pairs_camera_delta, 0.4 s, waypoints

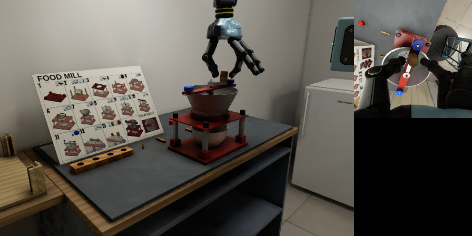R 163 -162 925, 5 95 30, 86 11 -50, 37, tips 0 -31 176, 30 119 162, 0 29 177, -30 119 162. Base. Camera 393, 0 -96 -29

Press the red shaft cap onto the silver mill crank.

position x=-2 y=-32 z=+10 rotation rx=+0.0 ry=-0.1 rz=+0.0 grip=-1 thumb thumb_x=+0 thumb_y=+0 thumb_z=+0 index index_x=+0 index_y=+6 index_z=-5 middle middle_x=+0 middle_y=+0 middle_z=+0 ring ring_x=+0 ring_y=+6 ring_z=-4 | base forward=+0 left=+0 turn_left=+0.0
